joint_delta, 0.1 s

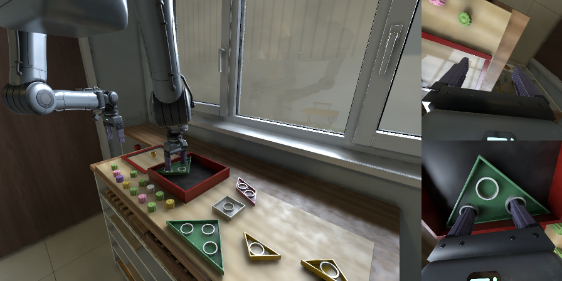R joints 9 -1 -42 67 -18 -73 -21, 353 16 780, 0 0 -100, -99 17 0, 76. L joints -20 -10 27 110 -11 -88 -18, 270 359 870, 0 0 -100, 0 100 0, 94. Torso joints 608. Base. Camera -236 -567 1206, 79 51 -35, 55 -84 1

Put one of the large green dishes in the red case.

R497499492496535504469510 L501500500501500499500500 B500500500
